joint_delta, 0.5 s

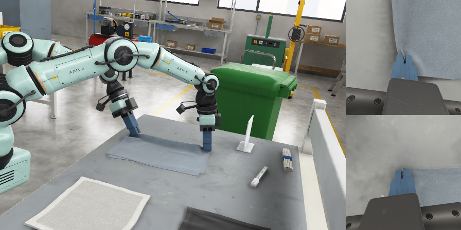R joints 35 43 -19 50 2 60 28, 352 -639 822, 4 -15 -99, -97 -25 0, 2. L joints -36 76 27 50 -25 46 -45, 329 -379 826, -8 -55 -83, -99 14 0, 2. Torso joints 283. Camera -676 -796 1273, 91 26 -32, 31 -95 11

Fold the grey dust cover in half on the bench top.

R500514501472501514505501 L500500500499500500500501
